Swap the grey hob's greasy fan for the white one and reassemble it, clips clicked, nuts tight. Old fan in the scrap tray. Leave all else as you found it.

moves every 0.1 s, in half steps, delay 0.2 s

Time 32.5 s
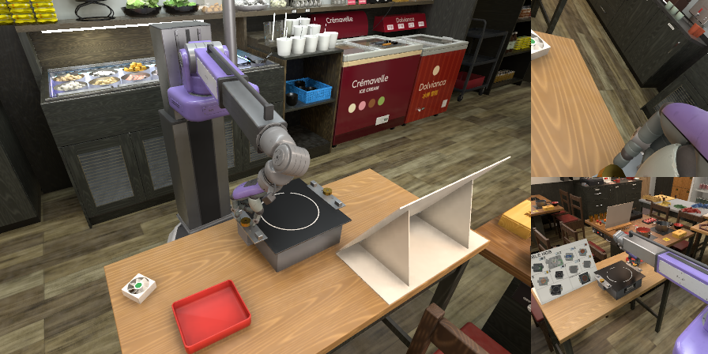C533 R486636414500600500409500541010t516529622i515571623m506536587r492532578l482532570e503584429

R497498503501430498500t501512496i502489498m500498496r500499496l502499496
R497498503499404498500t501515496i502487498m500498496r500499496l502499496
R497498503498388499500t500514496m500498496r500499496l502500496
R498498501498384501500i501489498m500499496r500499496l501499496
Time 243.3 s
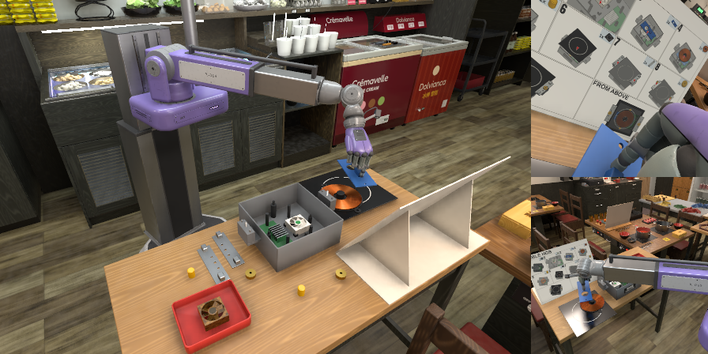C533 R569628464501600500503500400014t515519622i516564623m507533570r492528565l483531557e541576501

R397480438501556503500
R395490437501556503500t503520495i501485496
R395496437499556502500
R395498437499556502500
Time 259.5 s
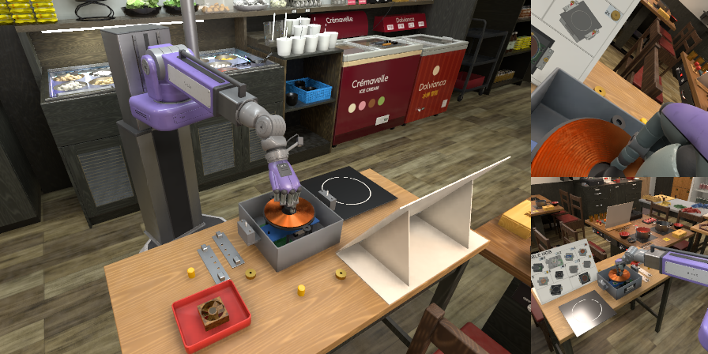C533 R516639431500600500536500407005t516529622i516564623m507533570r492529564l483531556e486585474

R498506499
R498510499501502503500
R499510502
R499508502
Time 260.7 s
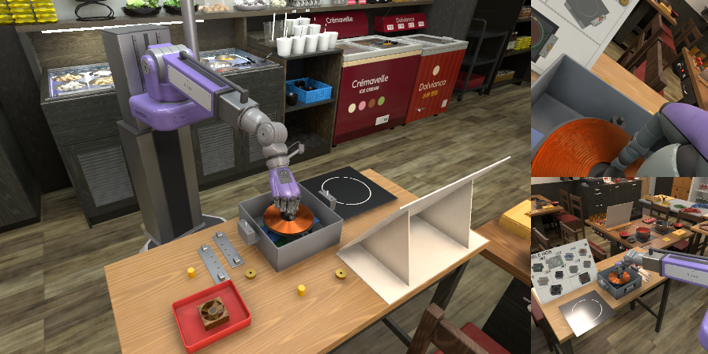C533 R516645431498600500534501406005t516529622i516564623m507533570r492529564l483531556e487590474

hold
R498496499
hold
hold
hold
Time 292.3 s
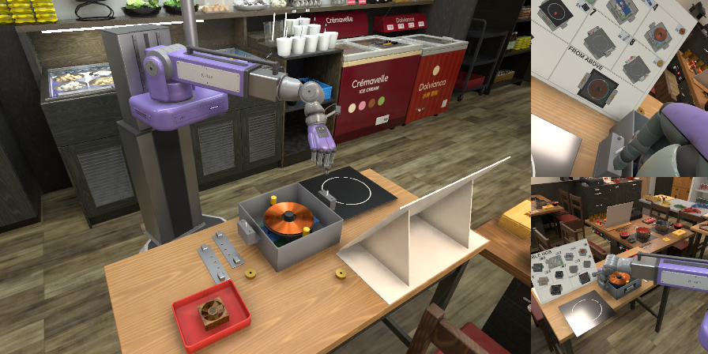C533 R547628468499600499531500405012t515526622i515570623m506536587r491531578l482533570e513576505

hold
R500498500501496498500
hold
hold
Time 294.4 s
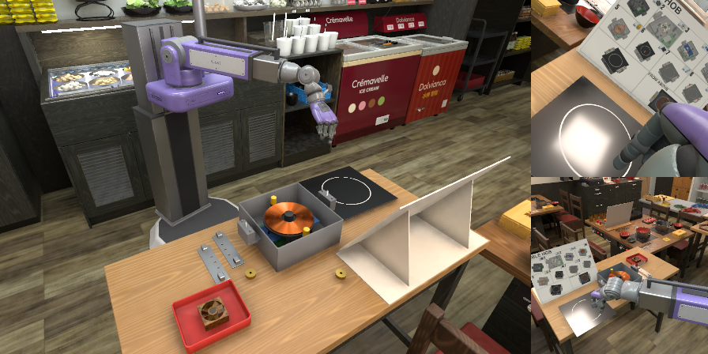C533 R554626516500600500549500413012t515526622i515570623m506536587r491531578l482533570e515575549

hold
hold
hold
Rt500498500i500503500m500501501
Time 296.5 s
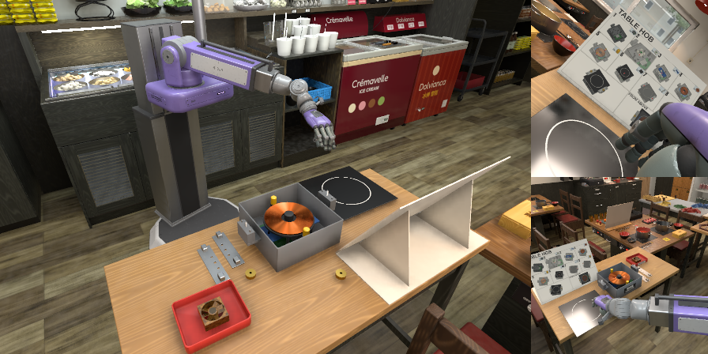C533 R554634516517594470546465418060t515510622i521587623m504583623r488583620l472586605e507591562

R492530507465500480500t500506500i500489500m500489500r500489500l500493502
R492532507464500482500t500506500r500489500l500491502
R493532505464500482500t500507500i500492500m500494500r500494500
R495532504464500479500t500507500i500493500m500495500r500495500l501492501
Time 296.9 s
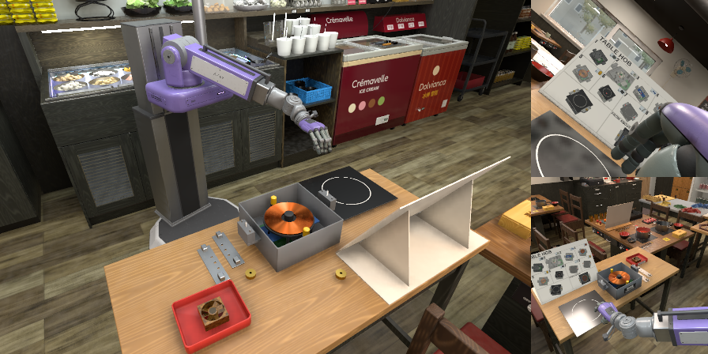C533 R553639517527583451541444428041t515517622i521576623m504571623r488571620l472579607e503603567

R495532504464500479500t500508500i500493500l501495500
R495532506465500480500t500505500i500494500
R495532504465500480500t500506500
R496544503467498481500t500503499i500497499m500499499l500498500
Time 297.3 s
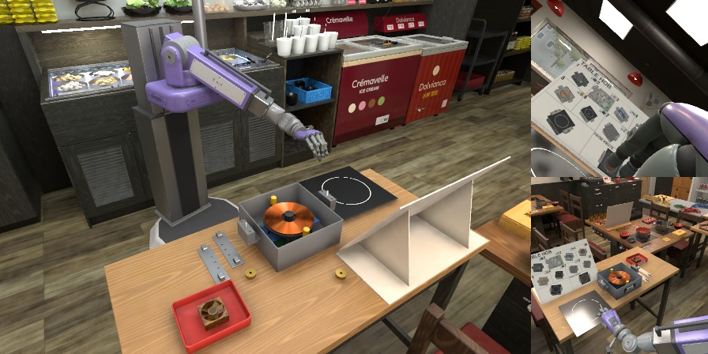C533 R553645517537564433532424444026t515525622i521567623m504565623r488565620l473571608e501619571

R498562499473498483500t500508498i500496499m500498499l500497500
R500570496481500488500t500502500i500501500m500500499
R502566492m500501500
R501544494
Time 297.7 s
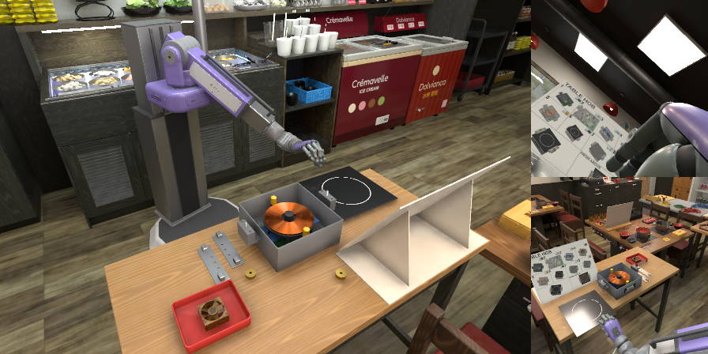C533 R553654518544545422523411461016t515532621i521562622m504563623r488565620l473568608e502639572

R500520496
R498504499
hold
hold
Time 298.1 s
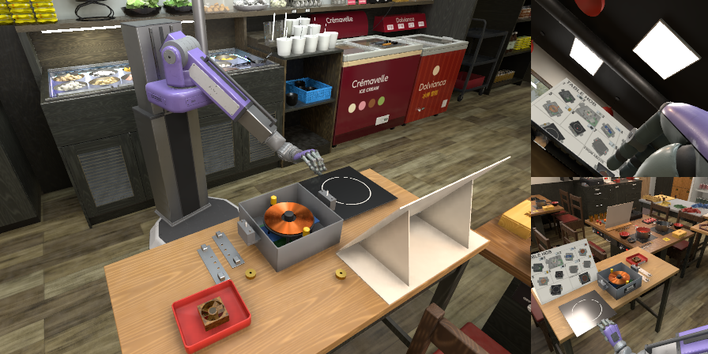C533 R553662517545542421521409463019t515531622i521565623m504565623r488565620l473567608e503650571

R502498492
R508498484
R510498480
R510498480
R508498480
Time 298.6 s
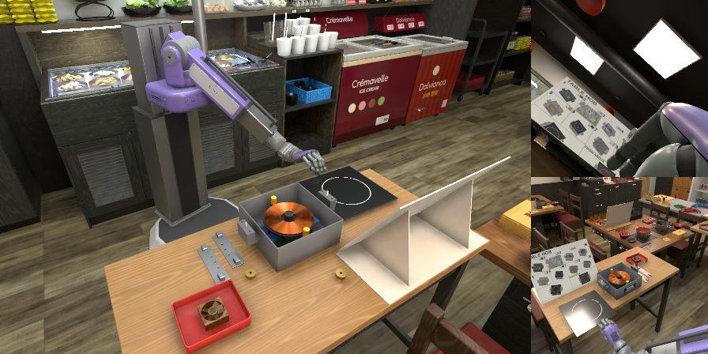C533 R554662516544542421521409463019t515531622i521565623m504565623r488565620l473567608e504650570

R508498480
hold
hold
R498498499
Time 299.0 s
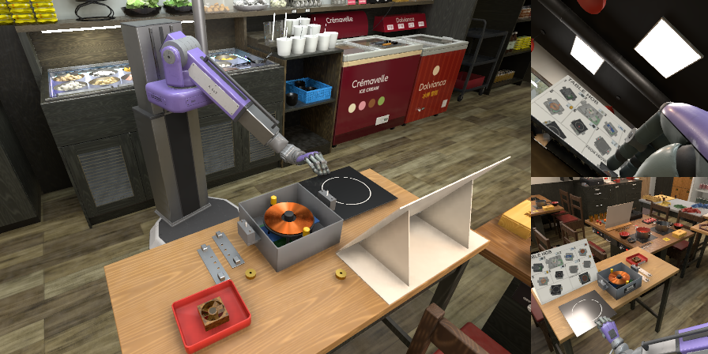C533 R556662512544542421521409463019t515531622i521565623m504565623r488565620l473567608e506650566

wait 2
Rt500504500i500497500m500497501r500495500l500502500
Rt500506499i500496499m500496500r500494500l500501500
Rt500506500i500495499m500495500r500494500
Rt500504500m500494500r500494499
Rt500503500i500499500r500494500
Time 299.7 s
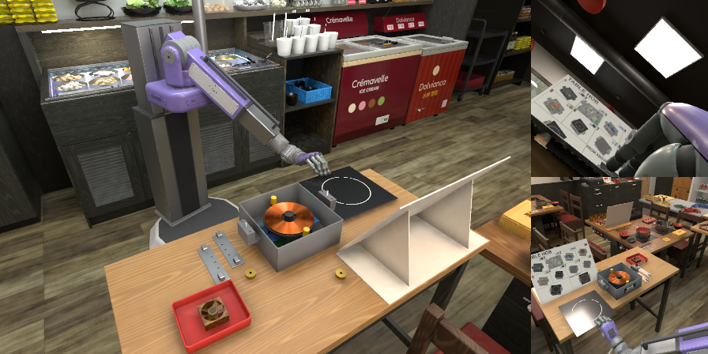C533 R557662511544542421521409463013t515534622i521562623m504562623r488561620l473568608e507650566

Rt500504500m500495500r500494500
Rt500505500l500504500
R498498499t500499500m500499500r500500499
Rt500499499i500499500m500500499l500504500
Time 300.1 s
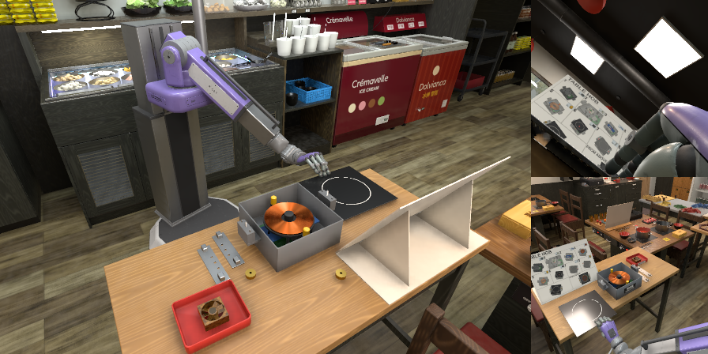C533 R557662511544542421521409463005t515538623i521560622m504557624r488554620l473568608e507650566

Rl500503500
Rl500503500
Ri500497499
Ri500495499
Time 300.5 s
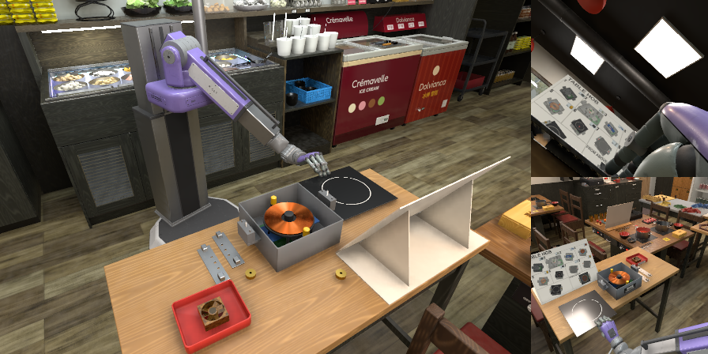C533 R557662511544542421521409463006t515537622i521559622m504557623r488555619l472573608e507650566

Ri500497499
Ri500502501
Rt501509497i499498499m500497499
Rt504527486i499487495m500492496r500497499l500499500
Rt507540473i499477490m501487493r501494498l500498500
R498496499t508542469i499476489m501486492r501493497l500497500
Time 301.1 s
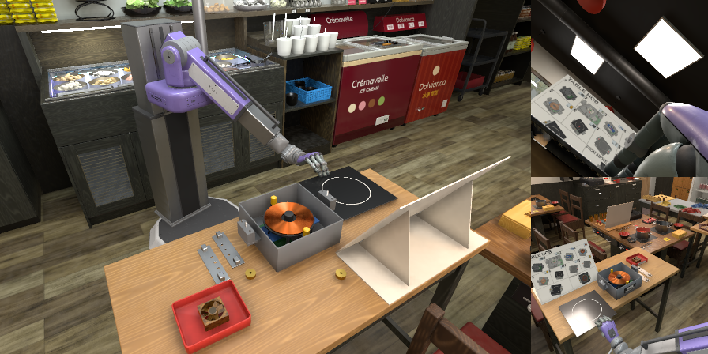C533 R557662511544542421521409463004t515537622i521557621m504557623r488555619l472575608e507650566

R497490501502500501500t507541470i499477489r501493497l500496500
R500484500504500502500m500487493l500496500
R498480499505500503500l500496500
R499474497508502502500l500496500
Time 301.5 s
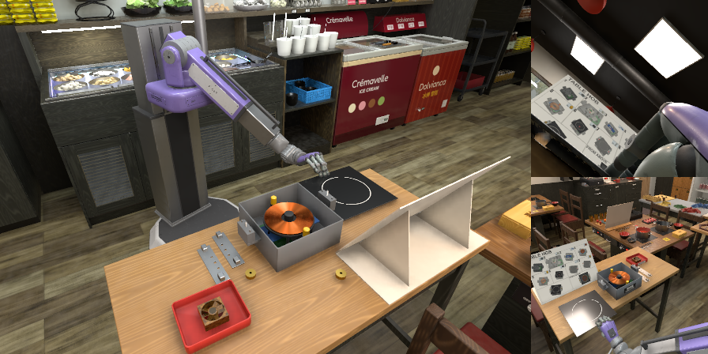C533 R557661511544543421522410463000t515540621i520554621m504555622r488553619l472571608e507649566

R499466497510502503500
R501456494511500506500m503488494l501497500
R502448492512500506500
R502442488514500507500
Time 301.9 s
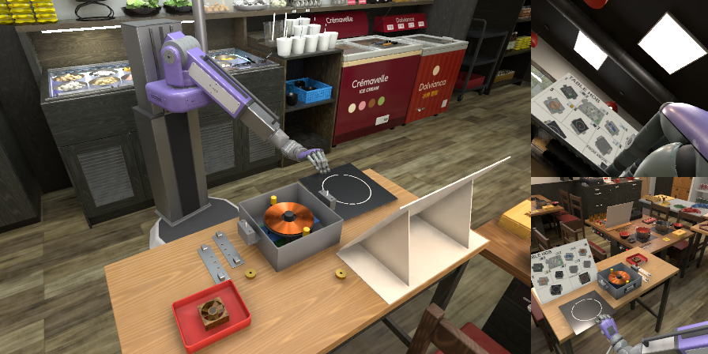C533 R557656511543548423523412459000t515540621i520553621m502554622r488553619l472566608e507641566

R505440487516502508500l500498500
R507438483516502508500
R508438480516500508500
R510434476517500507500l500498500
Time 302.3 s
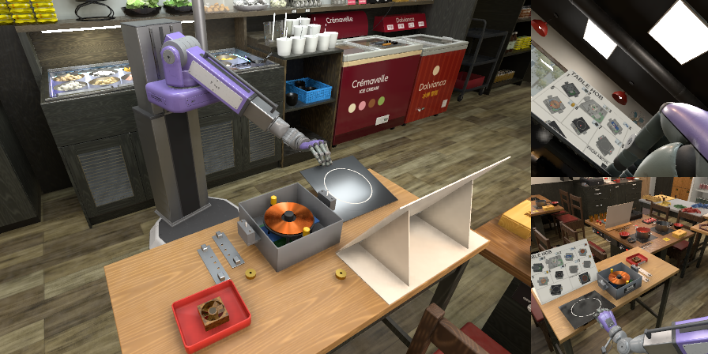C533 R558648509540556427528417452000t515540621i520553621m504555622r488553619l473564608e507630565

R513430471517500507500
R517428466518500509500
R519428463518500509500l500498500
R520432461518500509500
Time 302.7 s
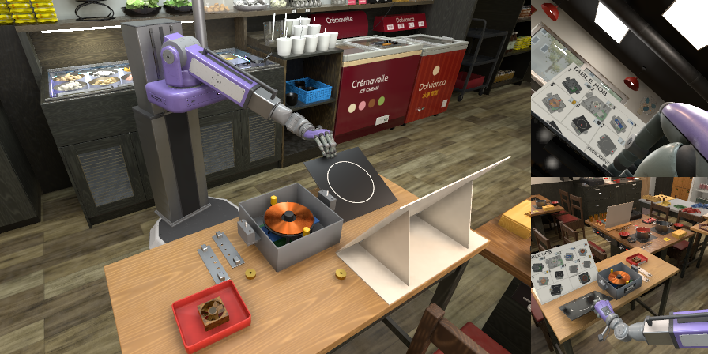C533 R560636505537566434532425443000t515541620i520554621m504555622r488554619l473562608e508614560

R520434456518500509500
R522436453518500509500t507539471m501487493r501493497l500498500
R524440449518502509500
R528444447518502509500t506538472i499476488r501492497l500497500
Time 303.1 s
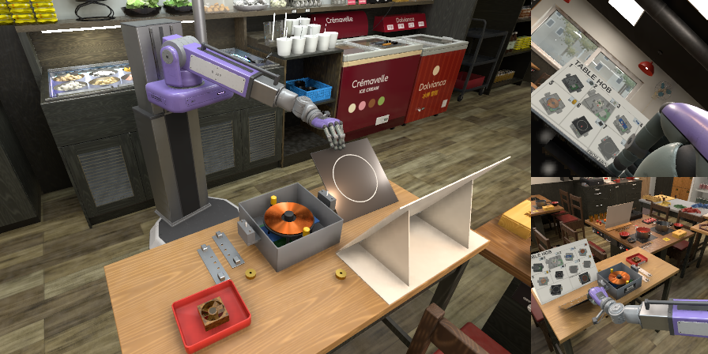C533 R565624497532576443538435434000t516542620i520554621m504555622r488554619l473560608e513598553

R529448445518500509500
R528452442520500510500t506538473r501492496l501497499
R530456439525502513500
R530460437528498515500
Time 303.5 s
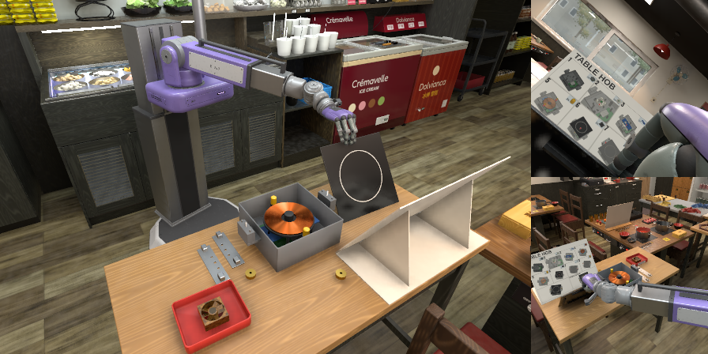C533 R571613486525585454542448426000t516542620i521555621m507555622r488554619l472557607e522581538

R534462434529488517500l500502500
R531468435529480517500l499504501
R532472438527476516500
R529478445522476514500
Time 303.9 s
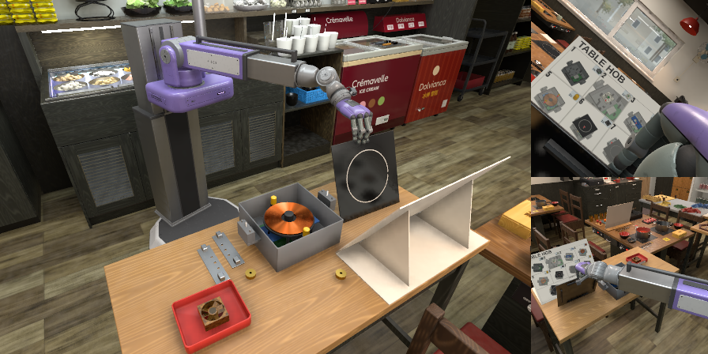C533 R577608476518594469548465420000t516542620i521555621m507555622r488554619l473556607e530570525

R525482452513480509500t505536474i498473487m498487493r500496498l500499500
R518486462504484505500
R514490469500490500500
R509482478i498472486m496486493r500499500l501498500
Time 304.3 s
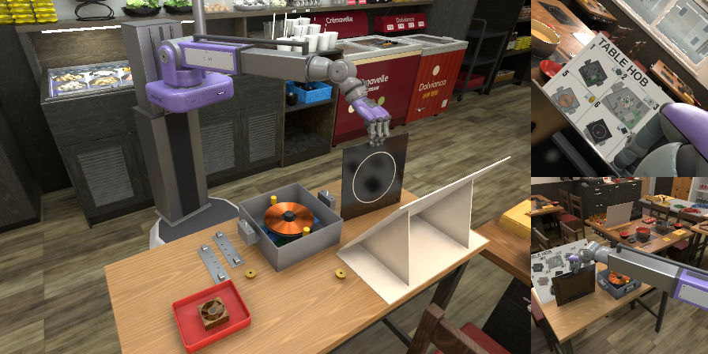C533 R583604465511598486563482424000t517543620i521557622m508554622r488550617l472559608e536561506

R504470488
R499452497
R496440500t503535475i498472486m496485491r501497499l500498500
R496444500
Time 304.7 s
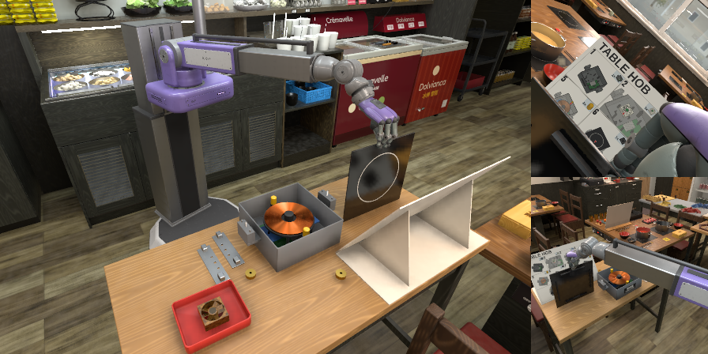C533 R585602460511599487566483427000t518543619i521556621m509554622r488551618l473557607e538559500

R496464500
R497486501m499487493l500498500
hold
hold
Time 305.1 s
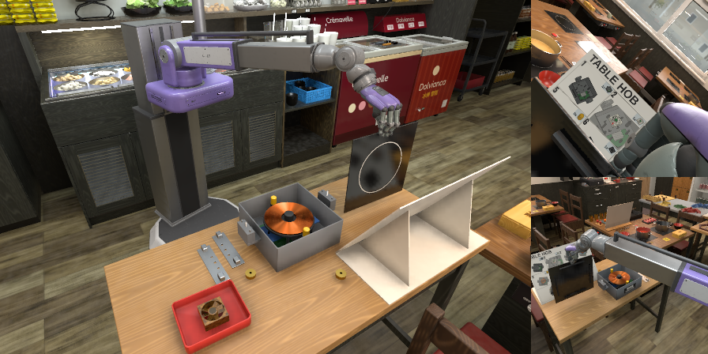C533 R585594460511598487566483427000t518543619i521556621m505553622r488550618l473555607e538551500

Rt502535476m497486491l500498500
hold
hold
R495492502
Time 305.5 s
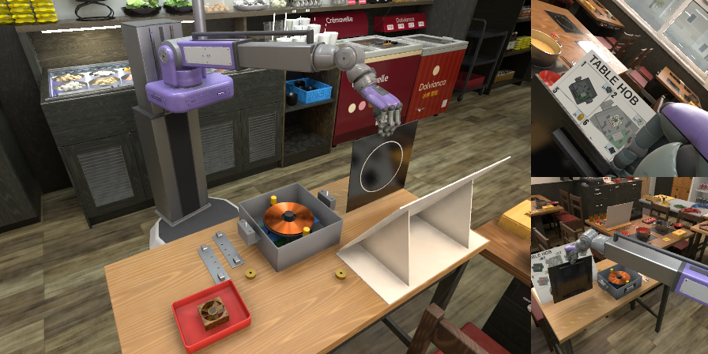C533 R585594460511598487566483427000t518543620i521556621m508554622r488551618l473553607e538551500

Ri498471486m499487493l500501500
hold
hold
R497476501500498500500m496484491
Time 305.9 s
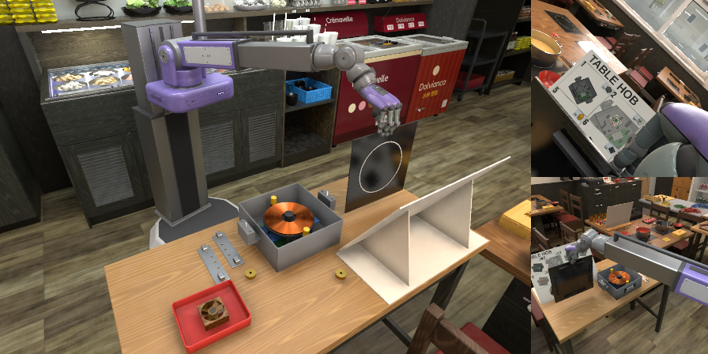C533 R585594461511598487566483427000t517543620i521557622m507554622r489551618l473552607e538551501

R497456501500496500500
R496436500
R496428498500496500500m499487492l500499500
R496418498500496500500
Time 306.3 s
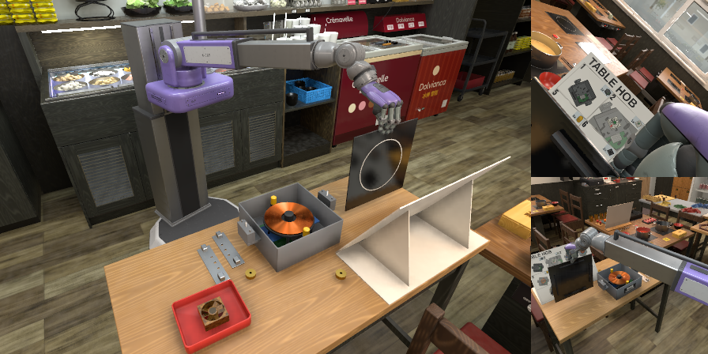C533 R585590461511599487567483428000t517543620i521556621m506553622r489551618l473552607e538548500

R493414492501494498500t502535476i498471485m500488493
R479432471m501490494l500501500
R464460443
R455482427
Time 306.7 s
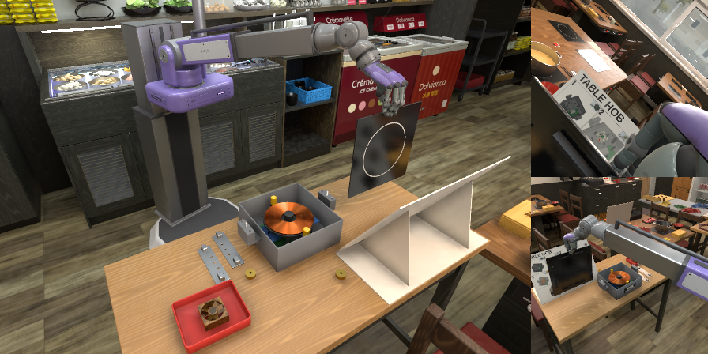C533 R585577460512599488569483430000t517543620i521556621m503553622r489550618l473552607e538536499

R451490421
R448494421t502534477r500496498l500499500
R447494425
R441494431
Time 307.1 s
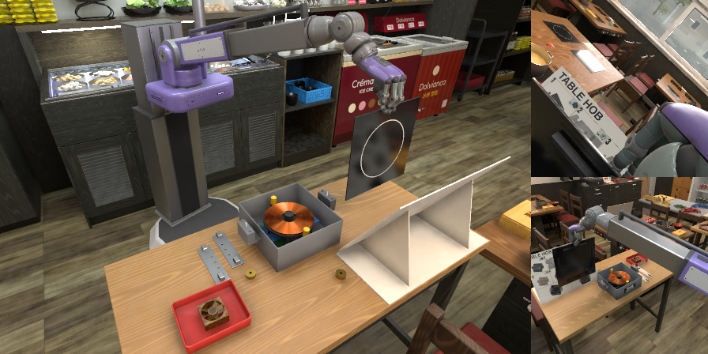C533 R578572448512599488569483430000t517543620i521556621m503553622r488551618l473553607e531532487

R433492434l500501500
R428494438
R428494438
R430494439
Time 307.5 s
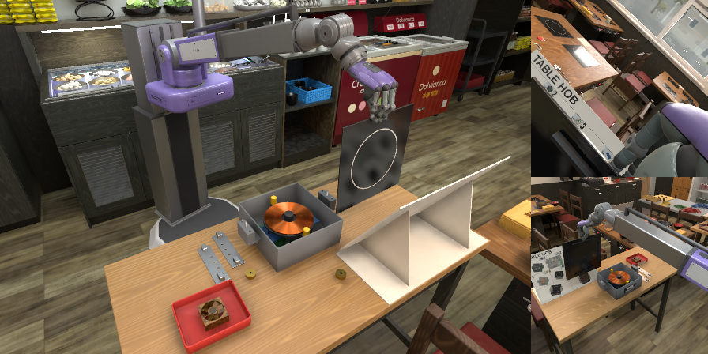C533 R566572432512599488569483430000t517543620i521556621m503553622r488551618l472552607e519532472

R430492439t501534478r501497499l500499500
R429494441
R428496443
R430502448l500501500
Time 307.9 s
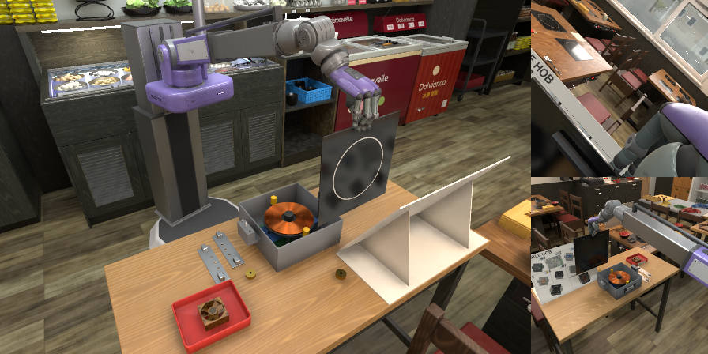C533 R552572420512599488569483430000t517543620i521556621m503553622r488551618l472552607e508532462

R434506454
R442510463
R449512469
R460516477
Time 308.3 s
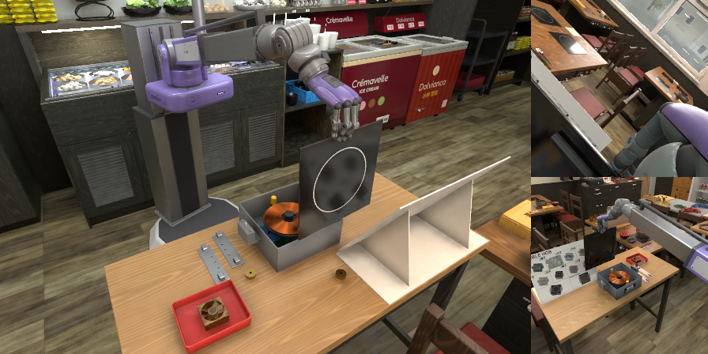C533 R541574411512599488569483430000t516543620i521556621m503553622r489551618l472552607e500534455

R472518485
R485518494
R488514501
R493510505
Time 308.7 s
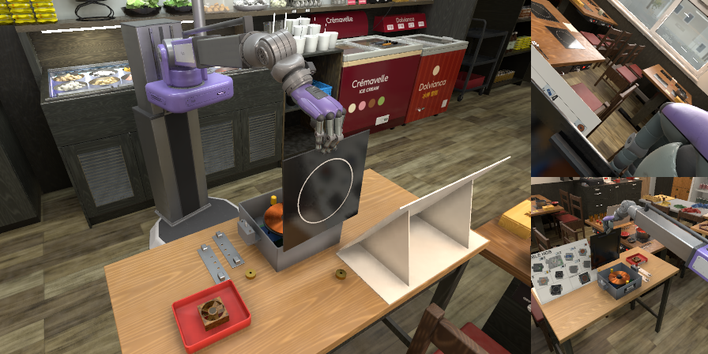C533 R533578405512599488569483430000t516543620i521556621m503553622r489551618l472553607e493537450

R494506508t500534478i498470484m502489494l500499500
R494504511
R492502512
R491500513m498487493l500501500
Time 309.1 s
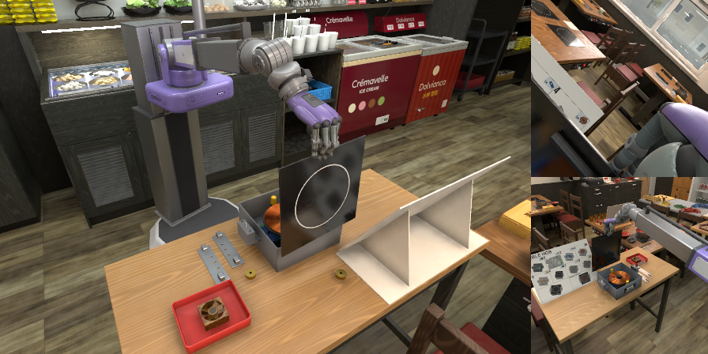C533 R532582406512599488569483430000t516542620i521556621m506553622r489551618l472552607e491541451

R491496513
R493494510
Ri498471485m497486492
hold
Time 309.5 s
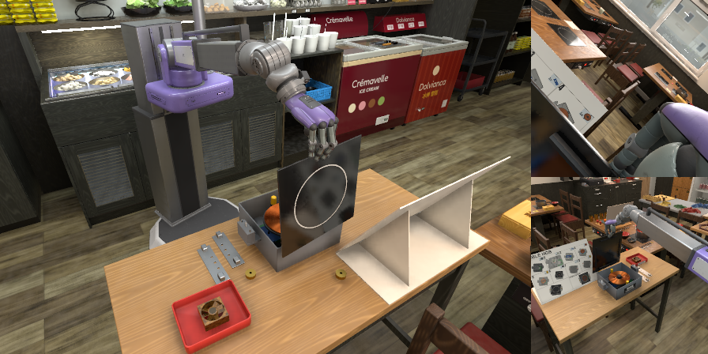C533 R531583408512599488569483430000t516542620i521555621m508553622r489551618l472553607e490542453

R499494502
Rm502490494l501499500
hold
hold
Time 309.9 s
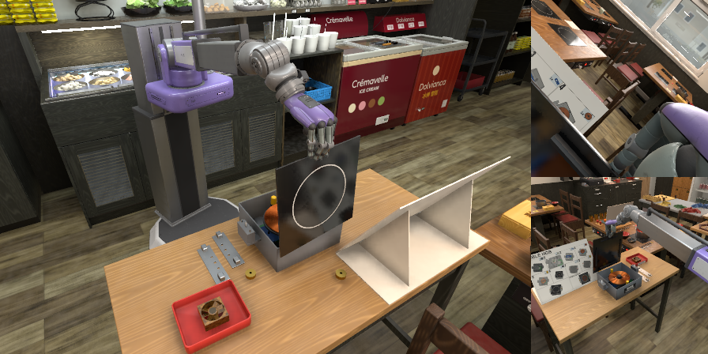C533 R530583408512599488569483430000t515542620i521555621m502553622r489551618l472553607e490542453

R500494504t501534478m499487493
hold
hold
Ri498472485m497486492r500495498
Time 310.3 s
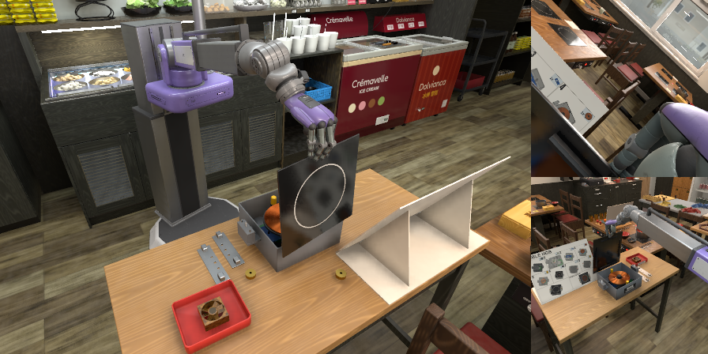C533 R531583408512599488569483430000t516542620i521555621m508554622r488552619l473552607e490542453

hold
hold
R490492497498510499500m499488493
R482492495498520499500
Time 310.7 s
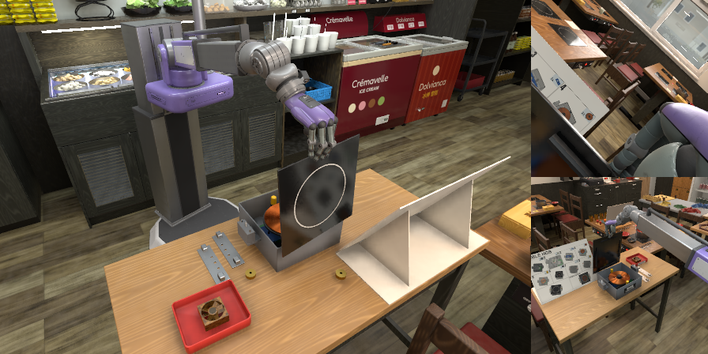C533 R531583408512599488569483430000t516542620i521555621m506553622r488552619l473552607e490542453

R480492494500518500500m501490494r501495498
R484496496i498471485m503492496
R488498498
R492502503
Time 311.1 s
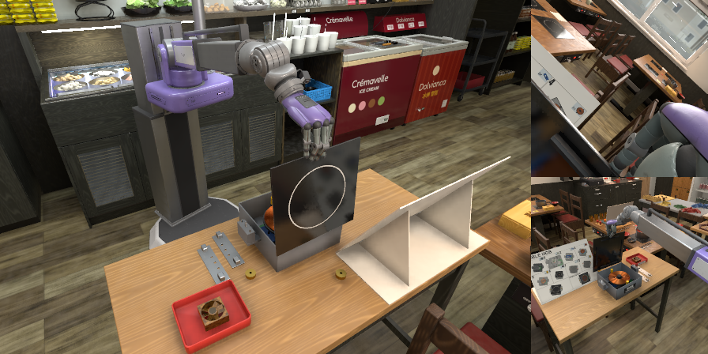C533 R528583407511598487563483424000t515542620i521555621m501553621r488551618l473552607e490542455

R492504512m502490495
R487506520
R483504527498502499500
R479502532498504499500
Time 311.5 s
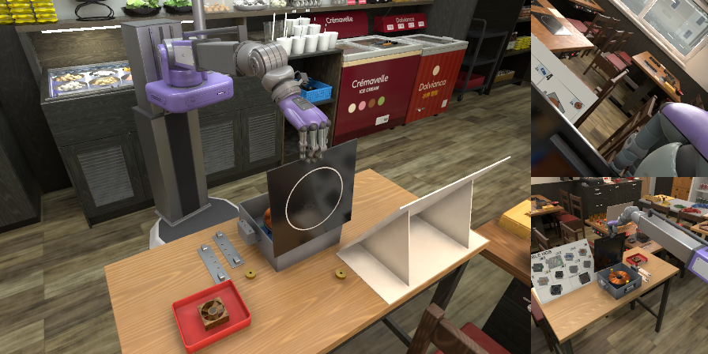C533 R526584408511599487562483424000t515542620i521555621m503553622r488552619l473552607e488543456

R478500538495506497500
R473502543490508493500
R471504548486510488500
R469508551481510485500
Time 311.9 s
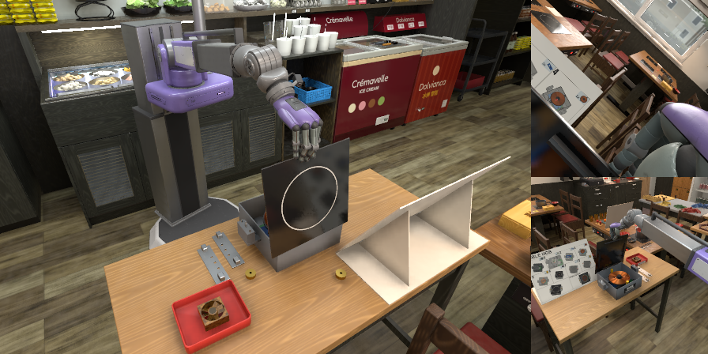C533 R523586413511598485560481423000t515542620i521555621m503553622r488552619l473552607e486545462

R467514555479512484500
R465520559478512486500
R465524559480510487500m502489494r501493497
R467526559481508488500
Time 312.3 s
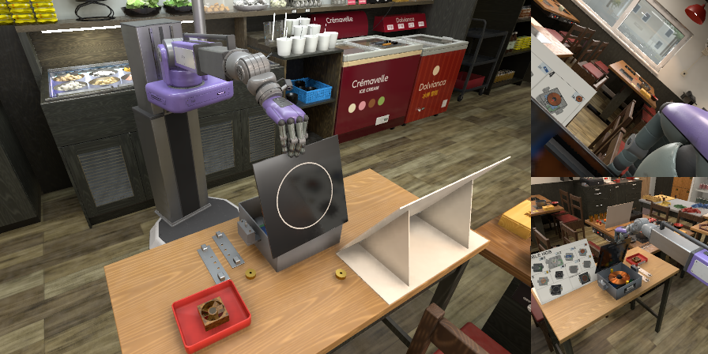C533 R518588422518594472553467422000t515541621i521554621m503554622r488553619l473552607e479553477

R470530559481506488500
R472536558481504488500t503536477i498474486r501492496
R473540556481502488500
R474542554483502489500
